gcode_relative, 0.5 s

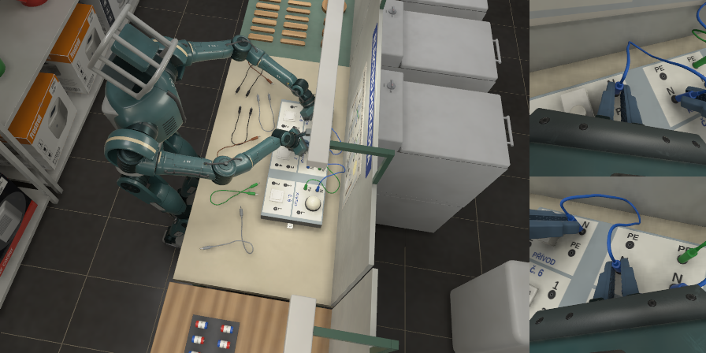R 653 117 72, 61 36 -71, 50 -86 0, 11. L 702 230 74, 62 -37 -69, -51 -86 0, 11. Base. Camera 558 -855 1572, -4 47 -88, 99 15 3

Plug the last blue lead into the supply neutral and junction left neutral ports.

T1 G91 G1 X-0.6 Y-1.8 Z-15.6 A-0.5 B0.5 C-0.2 S0.0
T2 G91 G1 X-2.2 Y-0.3 Z-17.7 A0.4 B1.1 C0.1 S0.0
M100 (base) 0.1 0.3 0.0
